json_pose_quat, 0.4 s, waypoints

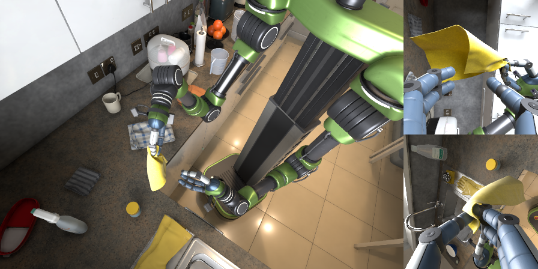R 602 -44 1319, 42 41 -81, -49 -65 -58, 0, tips 0 -4 145, 12 3 146, -12 4 147. L 538 42 1205, 64 -76 10, -8 7 99, 46, tips 0 32 145, 12 -31 147, -12 -31 147. Base. Camera 678 267 1903, -35 -42 -84, -84 53 9
{"right": {"position": [0.602, -0.044, 1.319], "rotation": [0.277, -0.898, 0.315, -0.136], "gripper": 0.000, "thumb": [0.000, -0.004, 0.145], "index": [0.012, 0.003, 0.146], "middle": [-0.012, 0.004, 0.147]}, "left": {"position": [0.538, 0.042, 1.205], "rotation": [0.695, 0.633, 0.223, 0.258], "gripper": 0.046, "thumb": [0.000, 0.032, 0.145], "index": [0.012, -0.031, 0.147], "middle": [-0.012, -0.031, 0.147]}, "base": [0.000, 0.000, 0.000]}

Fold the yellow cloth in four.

{"right": {"position": [0.610, -0.038, 1.317], "rotation": [0.267, -0.876, 0.370, -0.156], "thumb": [0.000, 0.024, 0.127], "index": [0.012, -0.020, 0.133], "middle": [-0.012, -0.021, 0.133]}, "left": {"position": [0.548, 0.036, 1.207], "rotation": [0.699, 0.620, 0.236, 0.266]}}
